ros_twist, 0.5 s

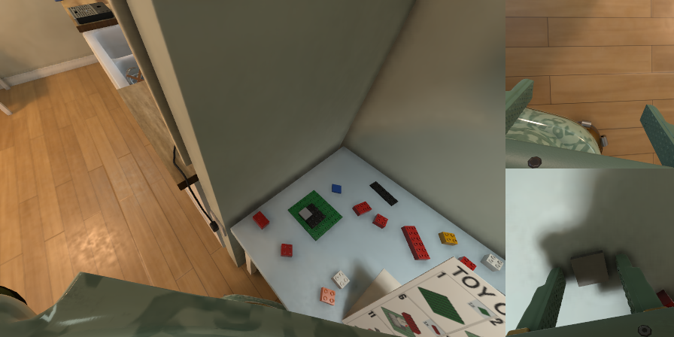R 145 -673 754, -1 -1 -100, -54 -84 1, 52. L -59 315 513, -20 30 -93, 84 55 0, 110. Base. Camera 139 12 1361, 58 10 -81, 16 -99 0

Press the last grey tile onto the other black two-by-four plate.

right_twist: {linear: {x: -0.002, y: 0.001, z: 0.001}, angular: {x: 0.00, y: 0.00, z: 0.00}}
right_gripper: {position: 0.036}
left_twist: {linear: {x: 0.000, y: 0.000, z: 0.000}, angular: {x: 0.00, y: 0.00, z: 0.00}}
left_gripper: {position: 0.110}
cmd_vel: {linear: {x: 0.000, y: 0.000}, angular: {z: 0.000}}
